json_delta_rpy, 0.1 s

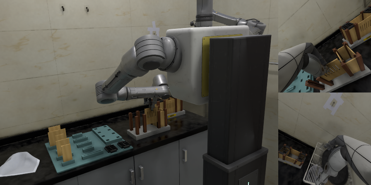R 634 -480 532, 0 0 -100, 99 -14 0, 104, tips 9 -10 133, 25 112 135, 7 113 135, -11 113 131. L 557 -63 179, 10 -1 -100, -99 -5 -10, 0, tips 17 -43 134, 18 -56 136, 7 -49 68, -11 -47 60. Base. Camera -608 692 647, 84 -48 -25, -51 -86 -5

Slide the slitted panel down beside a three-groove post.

{"left": {"position": {"x": 0.2, "y": -0.2, "z": -11.2}}}
